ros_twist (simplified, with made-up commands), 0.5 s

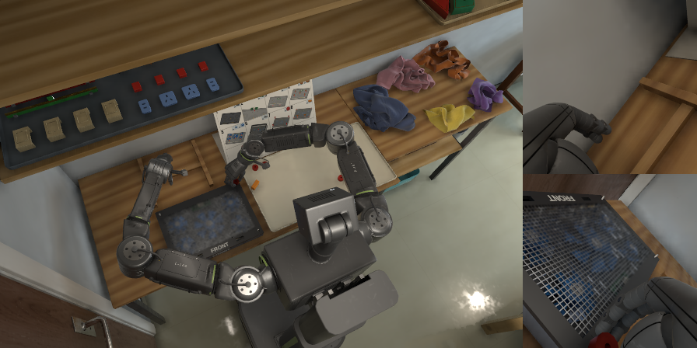R 487 67 63, 0 0 -100, -17 99 0, 17, tips 13 24 104, 20 53 105, 5 55 105, -8 35 47, -18 35 42. L 599 285 123, 0 0 -100, -97 25 0, 81, tips 13 11 103, 20 -89 104, 5 -90 105, -9 -33 55, -18 -33 50. Base. Camera -126 304 1362, 41 -23 -88, -42 -91 4

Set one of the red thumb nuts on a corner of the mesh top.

right_twist: {linear: {x: -0.002, y: 0.000, z: -0.015}, angular: {x: 0.02, y: 0.00, z: 0.00}}
right_gripper: {position: 0.002}
right_thumb: {thumb_x: 0.000, thumb_y: 0.000, thumb_z: 0.000}
right_index: {index_x: 0.000, index_y: 0.000, index_z: 0.000}
right_middle: {middle_x: 0.000, middle_y: 0.000, middle_z: 0.000}
right_ring: {ring_x: 0.000, ring_y: 0.000, ring_z: 0.000}
right_little: {little_x: 0.000, little_y: 0.000, little_z: 0.000}
left_twist: {linear: {x: 0.000, y: 0.000, z: 0.000}, angular: {x: 0.00, y: 0.00, z: 0.00}}
left_gripper: {position: 0.080}
left_thumb: {thumb_x: 0.000, thumb_y: 0.000, thumb_z: 0.000}
left_index: {index_x: 0.000, index_y: 0.000, index_z: 0.000}
left_middle: {middle_x: 0.000, middle_y: 0.000, middle_z: 0.000}
left_ring: {ring_x: 0.000, ring_y: 0.000, ring_z: 0.000}
left_little: {little_x: 0.000, little_y: 0.000, little_z: 0.000}
cmd_vel: {linear: {x: 0.000, y: 0.000}, angular: {z: 0.000}}
